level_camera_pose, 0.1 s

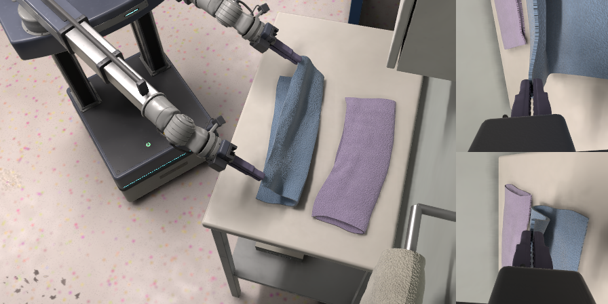R -28 1193 614, 76 59 -25, -56 81 18, 3. L 91 1193 987, 77 59 -25, -56 81 18, 3. Camera 2105, -8 86 50, 100 9 0
R493798403576559475444581518003 L523798497577559475444581518003

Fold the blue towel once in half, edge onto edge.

R491799403575561475442579519000 L521799497576561476442579519000
